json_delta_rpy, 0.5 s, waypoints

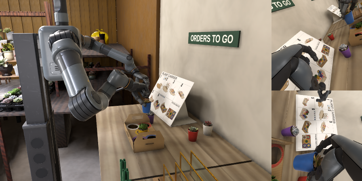R 458 -93 190, 53 -33 -78, 65 75 12, 30, tips 16 13 124, 26 75 125, 6 45 64, -13 42 57. L 528 249 166, 13 -27 -95, -57 76 -30, 39, tips 17 -9 116, 27 -84 117, 6 -43 74, -13 -40 67. Base. Camera 178 -1102 540, 21 94 -26, 98 -22 -1

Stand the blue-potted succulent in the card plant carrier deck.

{"right": {"position": {"x": 5.2, "y": -105.7, "z": -36.8}, "rotation": {"roll": -0.6, "pitch": 0.0, "yaw": -21.0}, "grip": 0.15, "thumb": {"thumb_x": 2.0, "thumb_y": 13.0, "thumb_z": -1.1}, "index": {"index_x": -0.9, "index_y": -12.0, "index_z": -2.1}, "middle": {"middle_x": 0.0, "middle_y": 0.0, "middle_z": -0.1}, "ring": {"ring_x": 0.2, "ring_y": -0.8, "ring_z": 0.4}}, "left": {"position": {"x": 0.2, "y": 0.2, "z": -0.1}, "thumb": {"thumb_x": 0.1, "thumb_y": 0.2, "thumb_z": 0.0}, "index": {"index_x": -0.4, "index_y": 0.0, "index_z": 0.0}, "middle": {"middle_x": 0.0, "middle_y": 0.0, "middle_z": 0.1}, "ring": {"ring_x": -0.1, "ring_y": -0.1, "ring_z": -0.4}}, "base": {"forward": -0.1, "left": 0.0, "turn_left": 0.0}}
